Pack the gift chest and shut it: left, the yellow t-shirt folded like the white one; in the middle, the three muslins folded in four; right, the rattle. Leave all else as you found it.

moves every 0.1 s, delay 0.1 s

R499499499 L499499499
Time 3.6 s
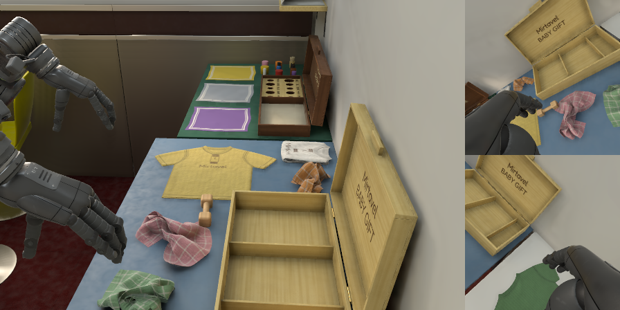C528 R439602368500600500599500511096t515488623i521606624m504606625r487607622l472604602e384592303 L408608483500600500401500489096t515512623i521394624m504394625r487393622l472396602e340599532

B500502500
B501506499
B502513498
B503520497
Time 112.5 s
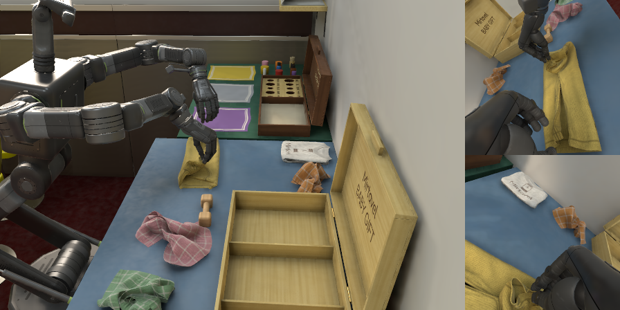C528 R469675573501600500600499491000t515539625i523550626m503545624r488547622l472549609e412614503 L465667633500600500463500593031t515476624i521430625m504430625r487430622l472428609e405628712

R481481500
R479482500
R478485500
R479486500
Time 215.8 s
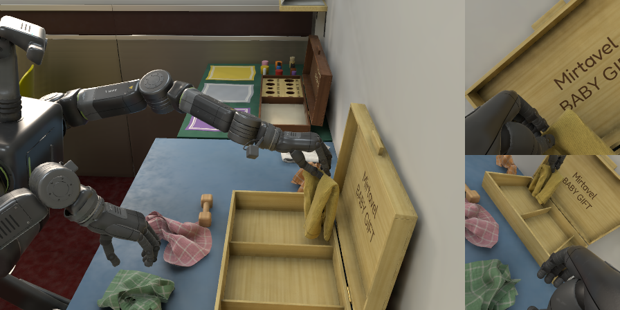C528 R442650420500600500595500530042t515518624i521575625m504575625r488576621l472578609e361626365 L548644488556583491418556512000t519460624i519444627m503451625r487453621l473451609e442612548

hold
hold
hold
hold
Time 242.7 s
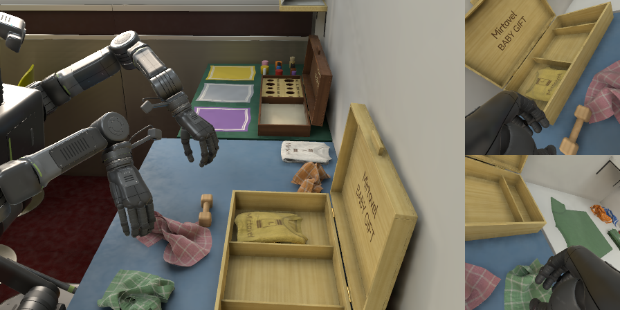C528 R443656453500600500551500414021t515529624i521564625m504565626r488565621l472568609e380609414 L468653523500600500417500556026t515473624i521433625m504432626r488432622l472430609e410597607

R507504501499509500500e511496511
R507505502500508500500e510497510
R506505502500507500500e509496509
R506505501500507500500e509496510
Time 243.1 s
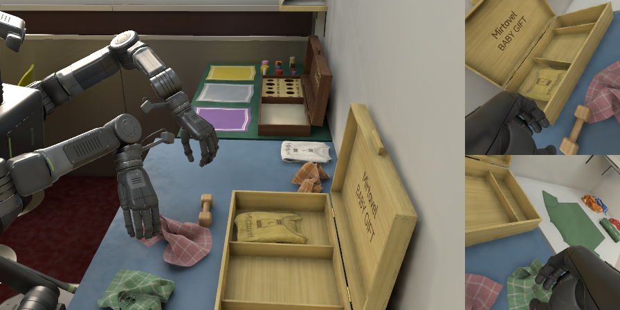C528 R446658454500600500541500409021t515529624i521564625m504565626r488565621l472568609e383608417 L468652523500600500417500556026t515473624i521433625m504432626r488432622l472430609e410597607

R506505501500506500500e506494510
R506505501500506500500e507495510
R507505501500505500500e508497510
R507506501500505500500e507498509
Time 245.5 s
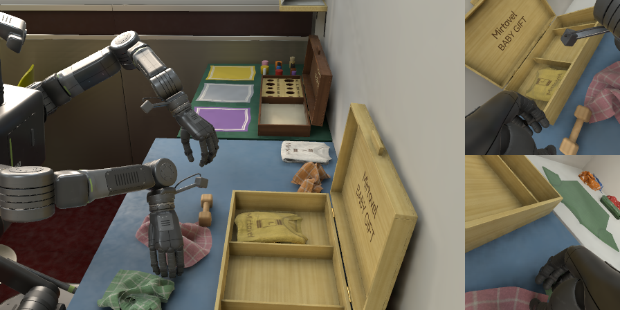C528 R458686454500600500524500403021t515529624i521564625m504565626r488565621l472568609e395617428 L468653523500600500417500556026t515473624i521433625m504432626r488432622l472430609e410598607

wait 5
R499499502t500504500i500495500m500494500r500496500l500494500
R499500503
R498500505t500504500i500495500m500494499r500495500l500494500
R498500505t500504500i500495500m500494499r500495500l501494500
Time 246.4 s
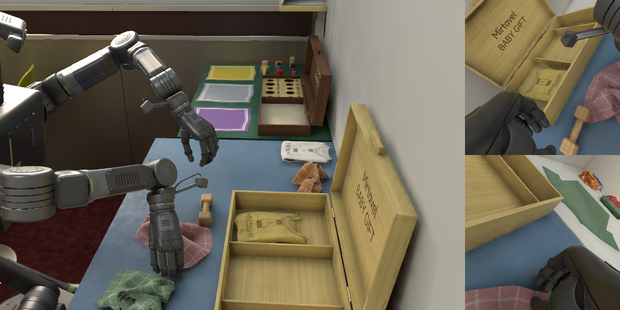C528 R458687454500600500524500403013t515532624i521560625m504560626r488562621l472562609e395617428 L468653523500600500417500556026t515473624i521433625m504432626r488432622l472430609e410598607

R498499505t500504500i500495500m500495500r500495500l500494500
R498499504t500504500i500494500m500495500r500495500l500494500
Rt500504500i500494500m500495500r500495500l500494500
Rt500504500i500494499m500495500r500495500l501494500
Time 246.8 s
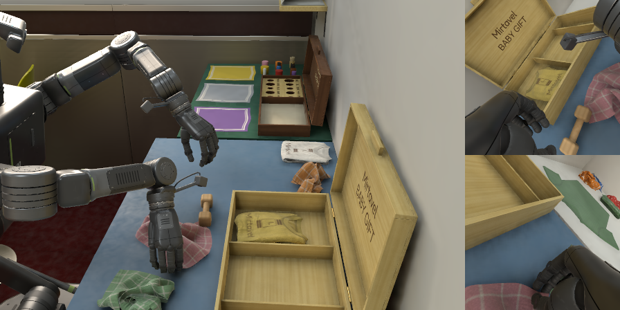C528 R458687456500600500524500403000t515538624i521553626m504552625r487555622l472554610e396617429 L468653523500600500417500556026t515473624i521433625m504432626r488432622l472430609e410598607

Rt500504500i500494498m500495500r500495500l501495500
Rt500505500m500496500r500495500
Rt500507500i500496499r500495500
Rt501508499r500497500
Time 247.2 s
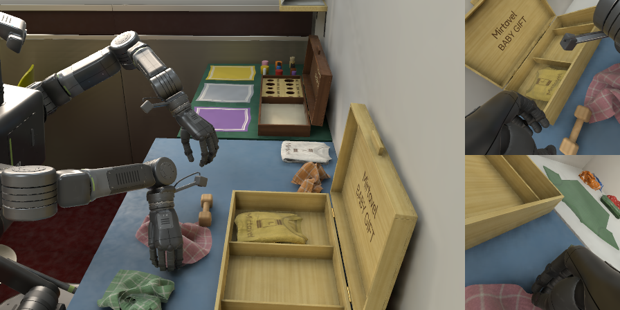C528 R458687456500600500524500403000t514539626i522549625m504549626r487548622l473549610e396617429 L468653523500600500417500556026t515473624i521433625m504432626r488432622l472430609e410598607

Ri499499500
Rt502517494i498494498m501494497
Rt503527487i498488494m501491495
R499498501t504534482i498482492m501488494
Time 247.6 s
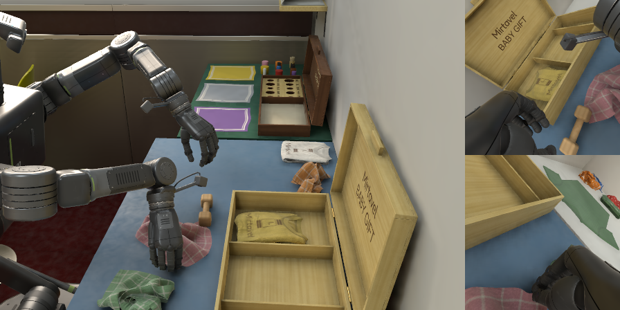C528 R458687456500600500524500403000t514543625i521550626m504549626r487547622l473549610e396617429 L468653523500600500417500556026t515473624i521433625m504432626r488432622l472430609e410598607

hold
R499496501500499500500
R498492500500497500500
R496487498500494500500
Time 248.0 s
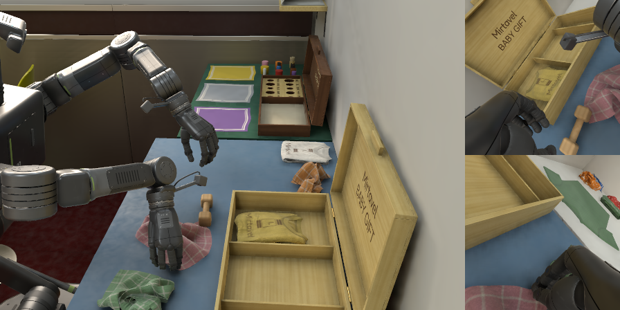C528 R457686456500600500525500403000t515544624i522550626m507549627r487547622l473549610e396617429 L468653523500600500417500556026t515473624i521433625m504432626r488432622l472430609e410598607

R495482497500492499500
R494482496500489499500m498488493
R492484496500487500500
R491488495500486500500
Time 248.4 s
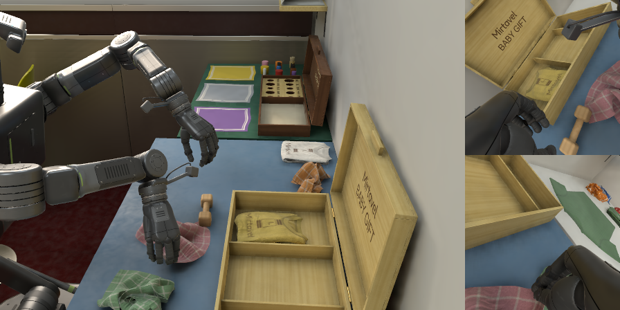C528 R456680455500600500537500407000t514545624i522549625m504549627r487547622l473549610e392614424 L468652523500600500417500556026t515473624i521433625m504432626r488432622l472430609e410598607

R491489494500485500500
R490490494500485500500m503490494
R490491494500486500500
R490492493500486500500e481496484
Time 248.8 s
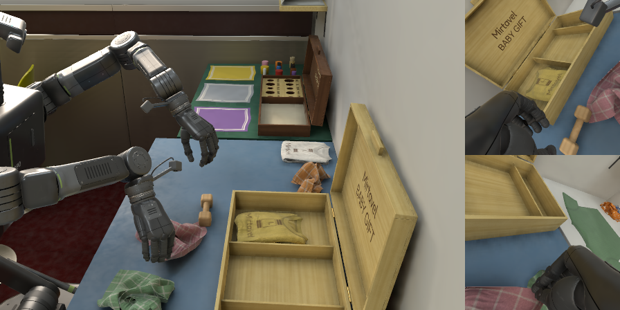C528 R452676452500600500556500417000t513546624i522549625m502548626r487547622l473549610e385612417 L468653523500600500417500556026t515473624i521433625m504432626r488432622l472430609e410598607

R490493493500486500500
R489493493500485500500
R488495493500485500500
R488495492500486500500
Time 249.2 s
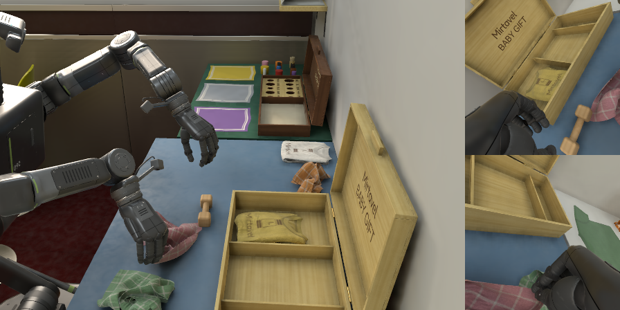C528 R448673449500600500572500431000t513546624i522549625m503548626r487547622l473549610e376611410 L468653523500600500417500556026t515473624i521433625m504432626r488432622l472430609e410597607

R488496491500486500500
R489496492500487500500
R490497493500489500500
R492498495500492500500
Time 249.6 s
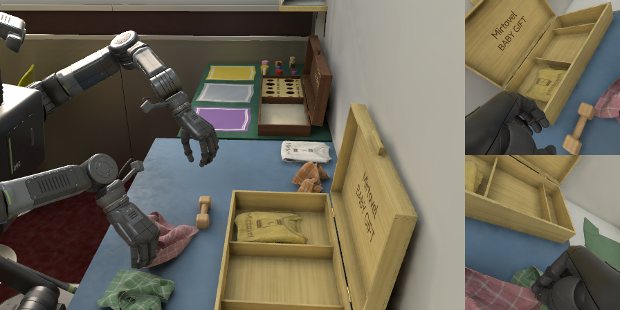C528 R443672445500600500585500448000t513546624i522549625m503548626r487547622l473549610e365614402 L468653523500600500417500556026t515473624i521433625m504432626r488432622l472430609e410597607

R494499497500494500500
R497499499
hold
R499498500
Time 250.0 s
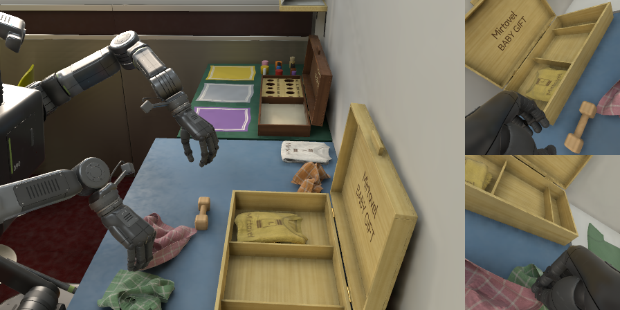C528 R442672443500600500588500453000t513546624i522549625m503548626r487547622l473549610e362615401 L468653523500600500417500556026t515473624i521433625m504432626r488432622l472430609e410597607

hold
hold
hold
hold
hold
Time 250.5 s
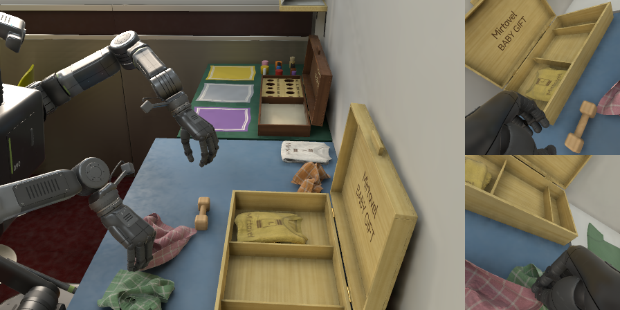C528 R442672443500600500588500452000t513546624i522549625m503548626r487547622l473549610e362615401 L468653523500600500417500556026t515473624i521433625m504432626r488432622l472430609e410597607

hold
R499499501500499500500 L498499499500498500500
R498499500500498500500 L498500497500496500500
R497499498500497500500 L497501494500493500500
R496500498500496500500 L496501491500490500500
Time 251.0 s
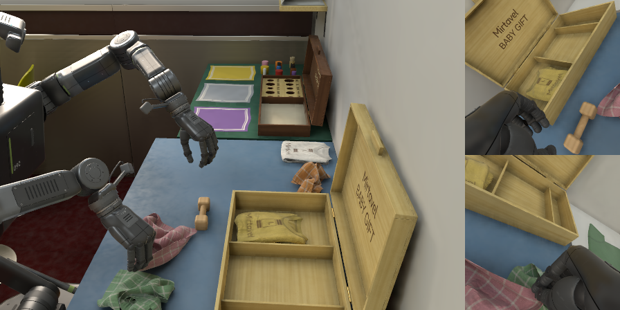C528 R441672443500600500589500455000t513546624i522549625m503548626r487547622l473549610e360615400 L467653522500600500414500551026t515473624i521433625m504432626r488432622l472430609e411596605

R495500497500495500500 L494502488500488499500
R495500496500494500500 L494502486500486499500
R494500496500494499500 L494502485500485500500
R494500497500494499500 L494503485500485500500e499491473
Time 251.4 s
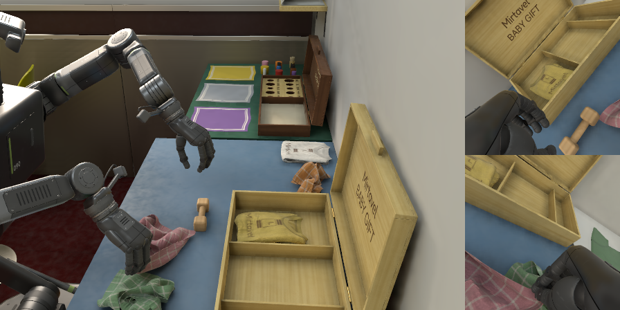C528 R439673441500600500592500462000t513546624i522549625m503548626r487547622l473549610e356617398 L465654516500600500406500533026t515473624i521433625m504432626r488432622l472430609e411593596

R494500496500494500500 L494503486500485500500
R495499496500493500500 L494502485500484500500
R495500496499493500500 L494503485500485500500
R495500497500494500500 L494503485500485499500
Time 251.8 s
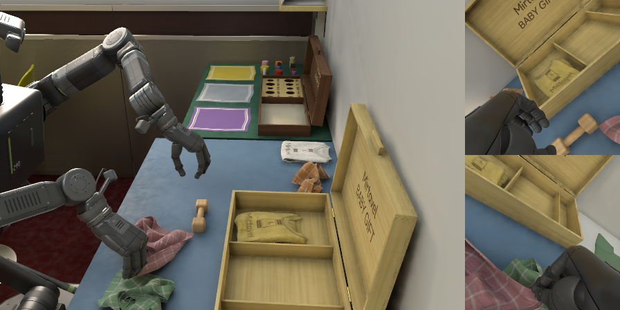C528 R437673439500600500596500471000t513546624i522549625m503548626r487547622l473549610e352619396 L463656509500600500401500511026t515473624i521433625m504432626r488432622l472430609e410591585

R494500497500494500500 L494502486500485499500
R494499496500494500500 L494502486500485500500
R495499496500494500500 L494502485500485500500
R495500496500494500500 L494503485500485500500e502513473
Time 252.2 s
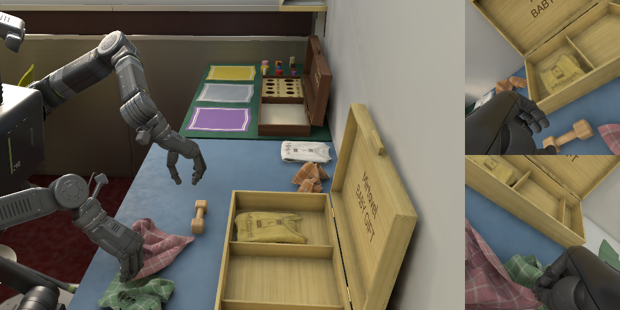C528 R435674437500600500598500479000t513546624i522549625m503548626r487547622l473549610e347621395 L461657502500600500401500489026t515473624i521433625m504432626r488432622l472430609e410591573

R495500496500494500500 L494503485500485500500e503517474
R494500497500494500500 L494503486500485500500e502518475
R495500497500494500500 L494502487500487500500e502519476
R496500497500495500500 L495502489500489500500e502519479
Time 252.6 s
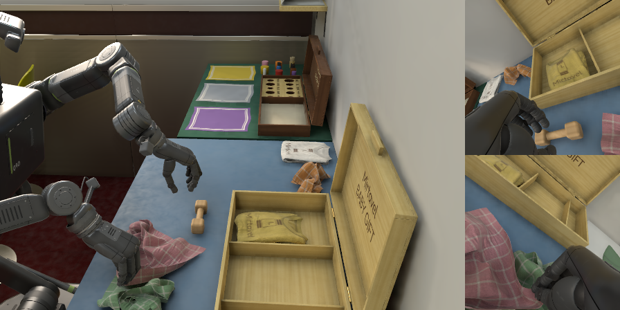C528 R434674435500600500599500487000t513546624i522549625m503548626r487547622l473549610e344622394 L459659496500600500405500470026t515473624i521433625m504432626r488432622l472430609e411596565

R497499498500497500500 L497501493500492499500e501514485
R497499500500498500500 L497500496500494499500e500510489
L498500499
R499498501
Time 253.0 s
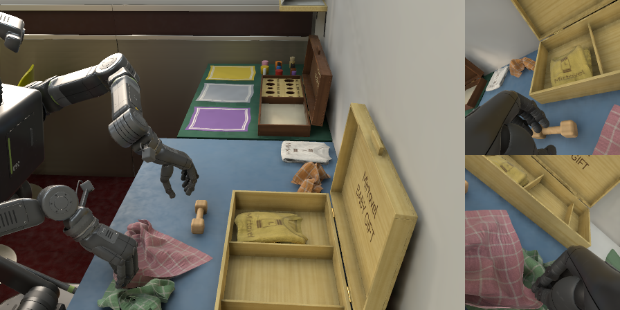C528 R433675434500600500600500492000t513546624i522549625m503548626r487547622l473549610e342623393 L458660493500600501409501460026t515473624i521433625m504432626r488432622l472430609e411603559

hold
hold
R498499501 L499500498499502500500t500498500i500502500m500503500r500502500l500503500
R497499501 L500501496499504500500t500494499i500503499m500502499e502507499
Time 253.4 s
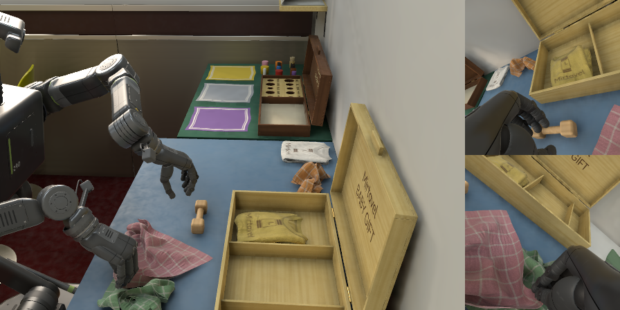C528 R433675434500600500600500492000t513546624i522549625m503548626r487547622l473549610e342623393 L458660493500600501408501460026t515473624i521433625m504432626r488432622l472430609e411603559

R496499501 L501502493500507500500t500498500i500502500m500502500r500502500l500502500e504513497
R495498502 L502503490500509500500t500495499i500502500m500502500e504516497
R493499502 L503506486500512500500t500501500i500500501m500501500e505521494
R492497503 L503505484500514500500e504521494
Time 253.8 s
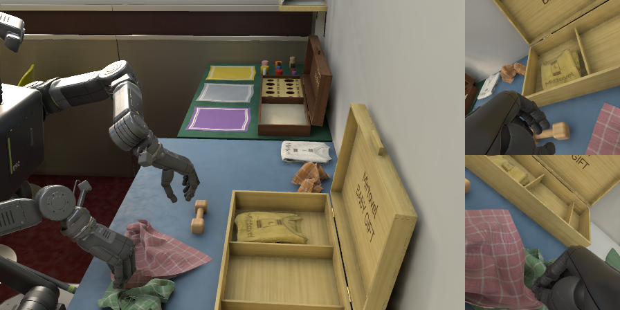C528 R431675434500600500600500491000t513546624i522549625m503548626r487547622l473549610e340624393 L459661489500600500405500470018t515469624i521436625m504436625r488435622l472433609e413607558

R491499503 L503507483500515500500e503521494
R491498503 L503506483499514500500e502519493
R491499502499500500500 L504506483499514500500e501519492
R492498502 L504506483499515500500
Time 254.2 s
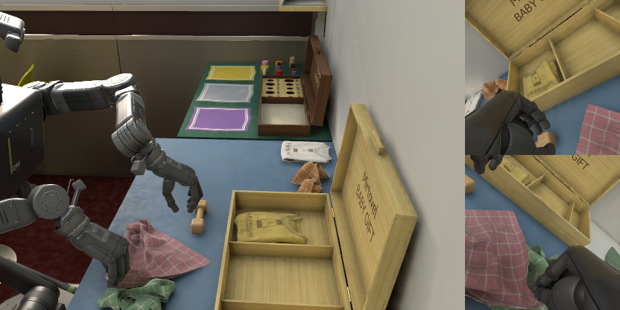C528 R427675435500600500600500491000t513546624i522549625m503548626r487547622l473549610e337625393 L462665481500600500400500493020t515471624i521435626m504436625r488435622l472433609e414617556

R492498503 L504506484500515500500
R491498503 L503507484500514500500
R491498502 L503506483499514500500
R491499502 L503506483499515500500
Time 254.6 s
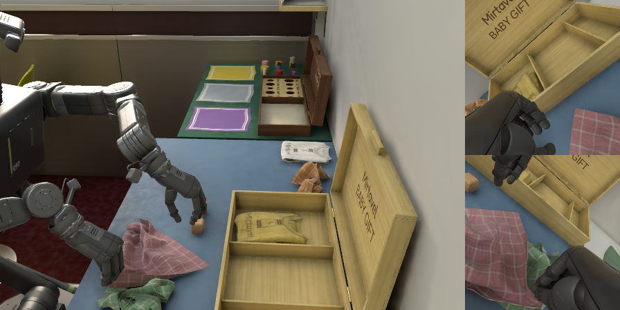C528 R424674436500600500600500491000t513546624i522549625m503548626r487547622l473549610e335626392 L464668473499600500401499515020t515471624i521435626m504436625r488435622l472433609e413621553

R492499502 L504506483499515499500
R492499503 L504506484499514499500
R492498503 L503505485500512500500
R493498502 L502504488500510500500
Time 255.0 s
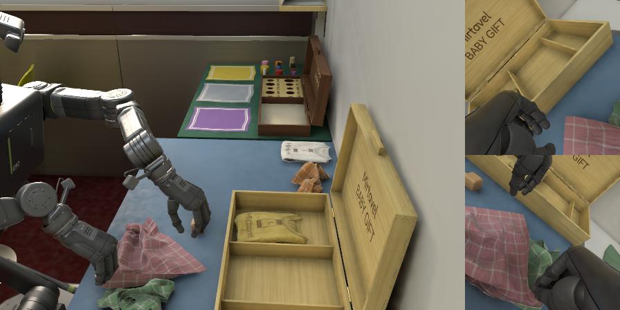C528 R421674436500600500600500491000t513546624i522549625m503548626r487547622l473549610e333627392 L465671467499600500406499533020t515471624i521435626m504436625r488435622l472433609e412624549

R495498502 L501502491499508500500
R497499502 L501501495499505500500
hold
R499499501 L499499501500501499500
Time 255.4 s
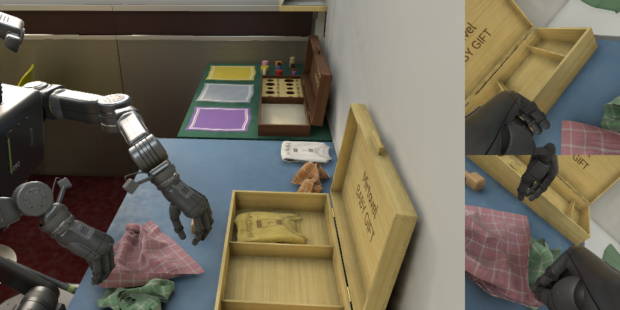C528 R420674436500600500600500491000t513546624i522549625m503548626r487547622l473549610e331628392 L466672463499600500409499542020t515471624i521435626m504436625r488435622l472433609e410626546

hold
L499499502500500500500
hold
hold
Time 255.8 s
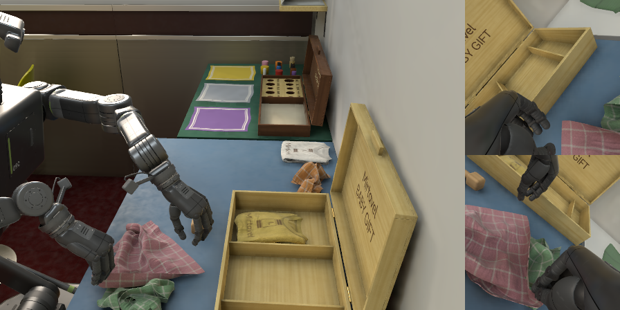C528 R420674436500600500600500491000t513546624i522549625m503548626r487547622l473549610e331628392 L466672463499600500409499543020t515471624i521435626m504436625r488435622l472433609e410626546

hold
R499498502 L499498502 B500499500
R499498504 L499498504 B500497500
R500499506 L500499506 B500495500
R500499507 L500499508 B500493500
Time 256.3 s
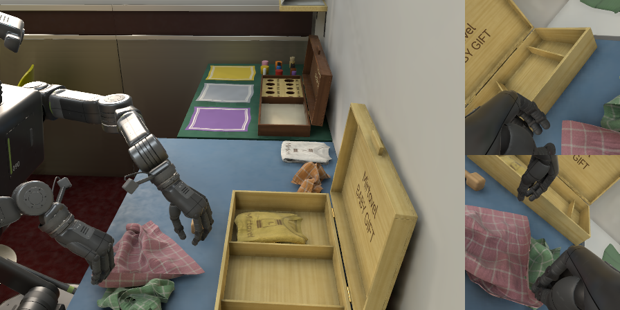C528 R420674436500600500600500491000t513546624i522549625m503548626r487547622l473549610e331627392 L466672463499600500409499543020t515471624i521435626m504436625r488435622l472433609e411626546

R500499509 L500499510 B500491500
R500499511 L501498511 B500490500
R501499513 L500499512 B499489500
R501498515 L501499515e506496514 B499487500
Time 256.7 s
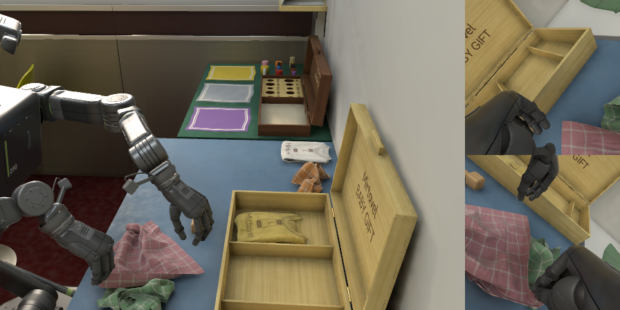C528 R420674436500600500600500491000t513546624i522549625m503548626r487547622l473549610e334626388 L467672463499600500409499542020t515471624i521435626m504436625r488435622l472433609e412626546

R501498516 L501499516 B500486500
R501498515 L501498515 B500485500
R502499516e514492502 L501499517 B499484500
R501499517e514491502 L501498518 B499484500
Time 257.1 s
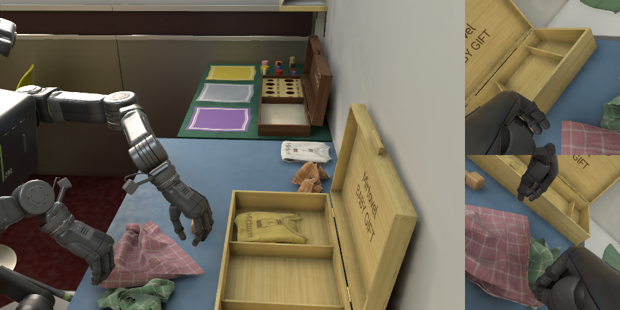C528 R420674436500600500600500491000t513546624i522549625m503548626r487547622l473549610e340623382 L467672463499600500409499542020t515471624i521435626m504436625r488435622l472433609e415625547

R500499518e515492504 L500498517 B500484499
R501499518e516493504 L501500517 B500484499
R502499516 L502500517 B500484500
R502499515 L501499516 B499485500
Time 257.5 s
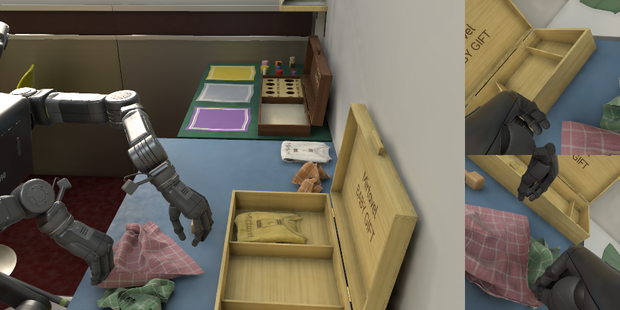C528 R420674436500600499600500491000t513546624i522549625m503548626r487547622l473549610e346620376 L466672462500600500409500542020t515471624i521435626m504436625r488435622l472433609e416625548

R501498515 L500498515 B499486500
R500498515 L501498515 B500487500
R500498513 L501498514 B500488500
R501499511e510493504 L501499511e502501505 B500489500
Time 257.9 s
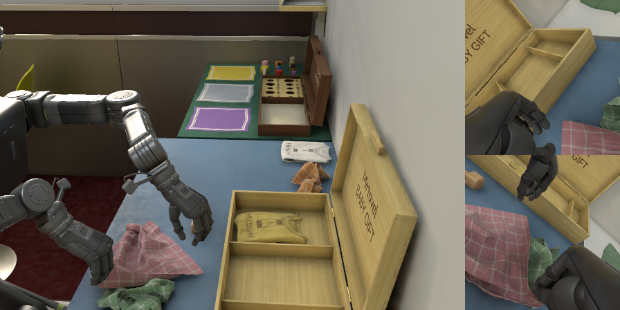C528 R420674436500600500600500491000t513546624i522549625m503548626r487547622l473549610e351618373 L466672462500600500410500543020t515471624i521435626m504436625r488435622l472433609e416625548

R501499510 L500499509e502500507 B500491500
R500498508 L499498507 B500493500
R500499506 L500499507 B499495500
R500497505 L500496505 B500497500
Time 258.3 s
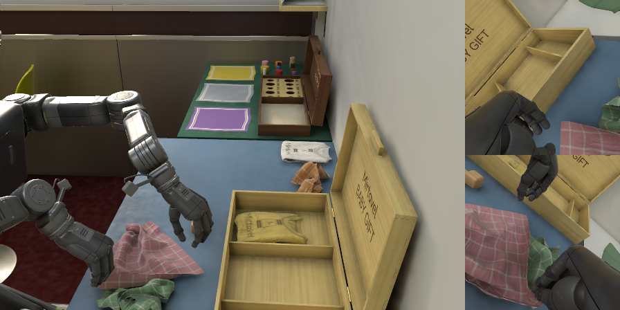C528 R420674435500600500600500491000t513546624i522549625m503548626r487547622l473549610e353617371 L466673462499600500410499543020t515471624i521435626m504436625r488435622l472433609e417625547

hold
hold
L500500501
hold
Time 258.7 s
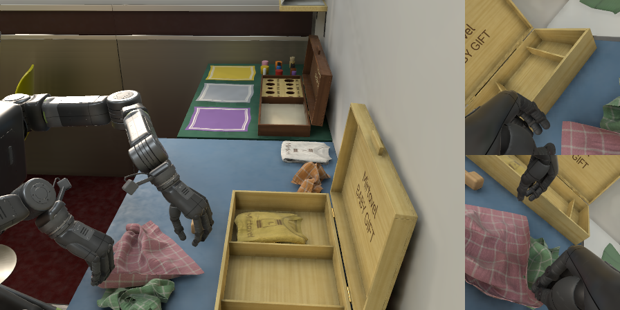C528 R420674436500600500600500491000t513546624i522549625m503548626r487547622l473549610e354616371 L466672462499600500410499543020t515471624i521435626m504436625r488435622l472433609e417625548

hold
hold
L500499500500497499500i500502499r500502500l500502500
L500499499500494499500t500494499i500505499m500502500
L500499497499490498500t500499500i500502500m500501500l500501500
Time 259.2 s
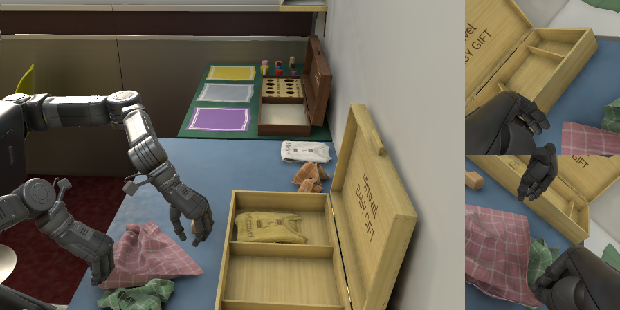C528 R420674436500600500600500491000t513546624i522549625m503548626r487547622l473549610e354616371 L467672462500600500408500539018t515469624i521438625m504436625r488436622l472434609e417624546

L501500497499486498500t501494499i500503499m500502499
L502502495499484497500t500502501i500498500m499500500
L503503495500484497500m500500501
L504505494500485498500m500499501
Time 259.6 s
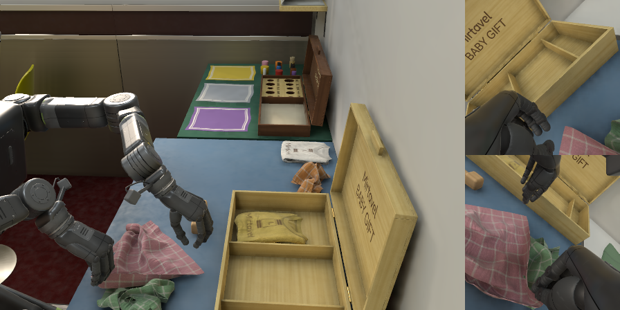C528 R420674436500600500600500491000t513546624i522549625m503548626r487547622l473549610e354616371 L468674459504600499402504518016t515468624i521438625m504437625r488437622l472434609e415625540

L505507495499488498500
L505509495499491498500
L505511497500494499500
L503516497e497516488
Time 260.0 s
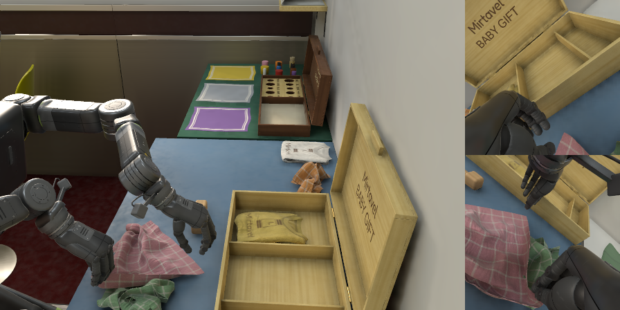C528 R420674436500600500600500491000t513546624i522549625m503548626r487547622l473549610e354616371 L470678457506600500400506504018t515469624i521437625m504436626r488437622l472434609e414627533

L504519498e497519492
L502518498
L502513499
L500507500
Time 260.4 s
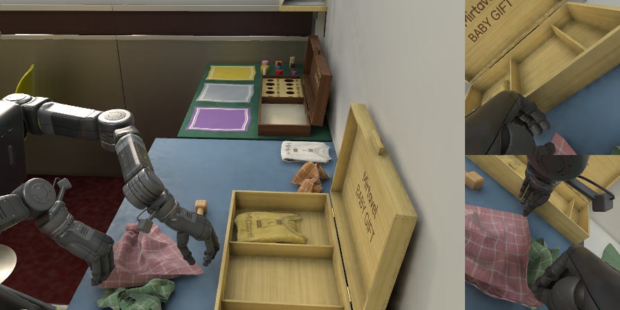C528 R420674436500600500600500491000t513546624i522549625m503548626r487547622l473549610e354616371 L472685456505600500400505504018t515469624i521437625m504436626r488437622l472434609e413633530

hold
hold
hold
L499500501
L500502501
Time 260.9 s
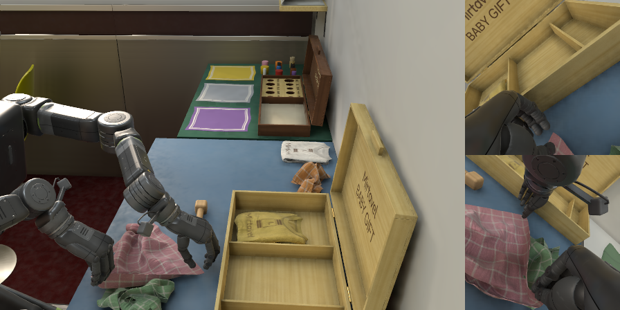C528 R420674436500600500600500491000t513546624i522549625m503548626r487547622l473549610e354616371 L472686456506600500400506504018t515469624i521437625m504436626r488437622l472434609e413634530

L500504502500500499500
L499504502
L499504502
L499502501
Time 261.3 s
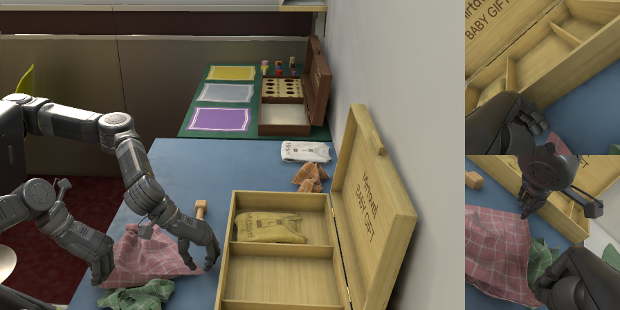C528 R420674436500600500600500491000t513546624i522549625m503548626r487547622l473549610e354616371 L472688456506600500400506504018t515469624i521437625m504436626r488437622l472434609e413635530

hold
hold
hold
L500500501500500502500
L500502500500500506500
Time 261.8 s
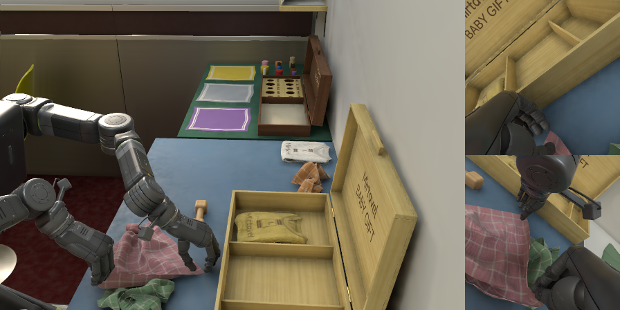C528 R420674436500600500600500491000t513546624i522549625m503548626r487547622l473549610e354616371 L472689456506600500400506504018t515469624i521437625m504436626r488437622l472434609e413635530

L500503500500500506500
L499504500
L499503501
hold
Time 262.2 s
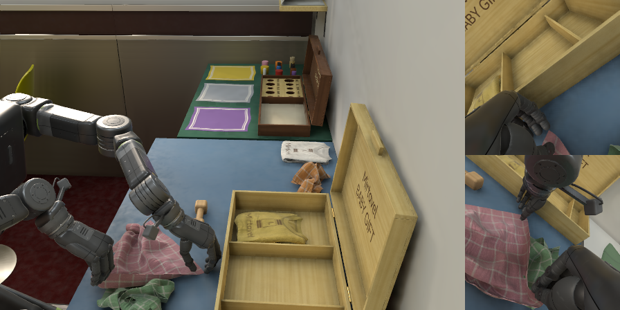C528 R420674436500600500600500491000t513546624i522549625m503548626r487547622l473549610e354616371 L472689456500600500400500504017t514469624i521437625m504437626r488437622l472434609e412636528

hold
L499502501t501501500
Lt502502500m500500499
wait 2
Lt502500500r500502500l500502500
Lt501495499i500502499m500501500r500505500l500505500
L498502501t502485496i500507498m500503499
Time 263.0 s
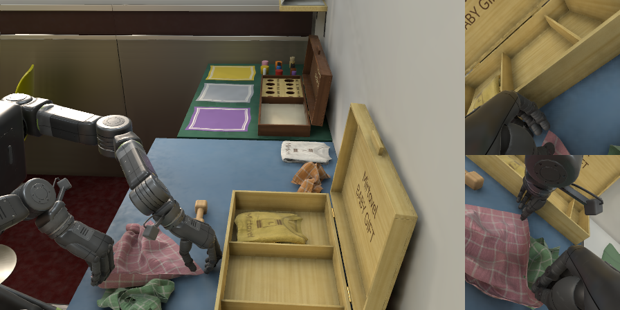C528 R420674436500600500600500491000t513546624i522549625m503548626r487547622l473549610e354616371 L472689456500600500400500504018t515469624i521437625m504437625r488438622l472436609e412636528

L497502501t503475491i499512496m500506498
L496501502t503475489i499513496m500507498
L495501502i500510496m500506498r500501500l500502500
L495501502t502488494i500511496m500504499r500502500
